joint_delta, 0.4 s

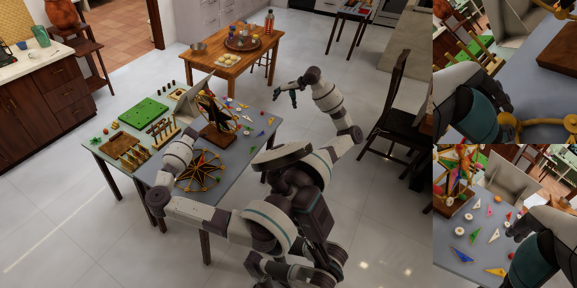R joints -8 71 90 117 91 -99 8, 442 -626 1090, 0 0 -100, 100 0 0, 119, tips 21 -14 152, 30 130 154, 6 130 155. L joints 123 22 -87 93 56 -66 53, 840 -122 850, 4 -2 -100, -91 42 -5, 17, tips 21 -37 153, 33 -75 154, 8 -75 154. Torso joints 274. Base. Camera -61 690 2085, 44 -54 -71, -79 -62 -2

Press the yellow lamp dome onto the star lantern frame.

L493499497500490503503485t501474491i498514495m499512494 B500500500
